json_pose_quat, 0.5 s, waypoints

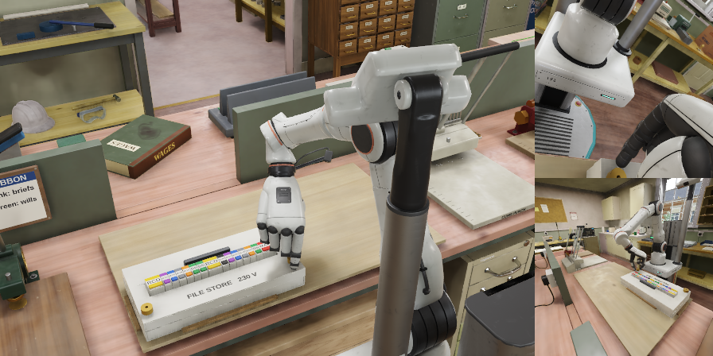R 432 58 105, 0 -1 -100, -89 45 0, 17, tips 23 39 177, 24 92 178, 9 64 91, -15 60 80, -32 59 73. Base. Camera -524 566 1009, 77 -36 -53, -44 -90 -3
{"arm": {"position": [0.432, 0.058, 0.105], "rotation": [0.003, 0.526, -0.851, 0.002], "gripper": 0.017, "thumb": [0.023, 0.039, 0.177], "index": [0.024, 0.092, 0.178], "middle": [0.009, 0.064, 0.091], "ring": [-0.015, 0.060, 0.080], "little": [-0.032, 0.059, 0.073]}, "base": [0.000, 0.000, 0.000]}

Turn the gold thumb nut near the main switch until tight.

{"arm": {"rotation": [0.001, 0.542, -0.840, 0.004], "gripper": 0.029, "thumb": [0.022, 0.031, 0.177], "index": [0.022, 0.101, 0.178], "middle": [0.009, 0.063, 0.102], "ring": [-0.014, 0.057, 0.092], "little": [-0.031, 0.056, 0.081]}}
